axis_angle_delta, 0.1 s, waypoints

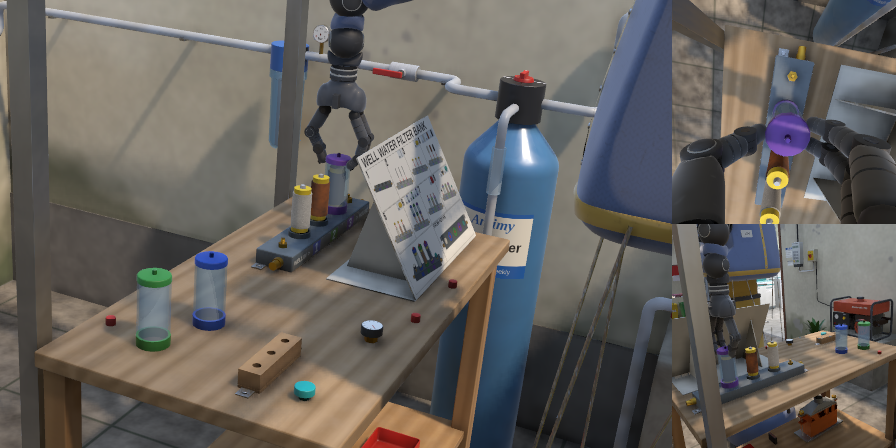R 805 -539 166, 0 -1 -100, -99 -12 0, 49, tips 0 -33 177, 15 38 178, -15 38 178. Base. Camera -21 1427 798, 36 -87 -35, -91 -41 8

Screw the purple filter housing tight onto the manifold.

position: 0.0 0.1 0.0; rotation: 0.00 0.01 -1.00 14.0; gripper: 3.5; thumb: 0.0 1.9 -0.6; index: 0.0 -1.3 -0.3; middle: 0.0 -1.7 -0.4
base: 0.0 0.0 0.0
